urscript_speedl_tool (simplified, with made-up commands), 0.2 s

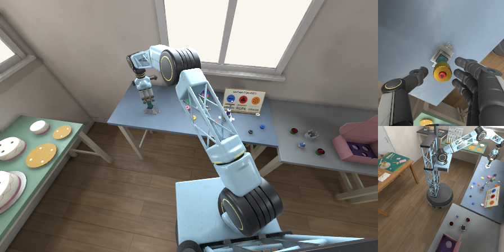R -309 731 797, 0 100 0, 37 0 -93, 61, tips 0 -43 175, 30 40 178, 0 42 178, -30 41 178. Base. Camera 1686, 0 81 59, 100 0 0

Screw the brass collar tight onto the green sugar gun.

speedl(in_tool([-0.005, 0.001, 0.007, 0.00, 0.00, -1.01]), a=5)
rq_move(164)
set_thumb([0.000, 0.026, 0.000])
set_index([0.000, -0.028, 0.001])
set_middle([0.000, -0.028, -0.001])
set_ring([0.000, -0.030, -0.005])
set_base([0.000, 0.000, 0.00])
